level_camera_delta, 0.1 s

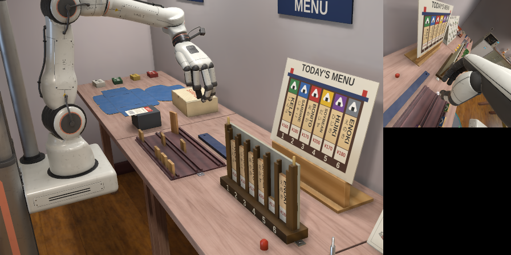R 4 473 1556, 1 100 -2, 51 -2 -86, 27, tips 21 42 177, 33 91 178, 9 91 178, -14 57 94, -31 56 85. Base. Camera 732, -3 36 93, 100 8 0

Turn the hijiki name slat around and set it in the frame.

R484509538501519503499t500500500r500500500l500500500 B500500500
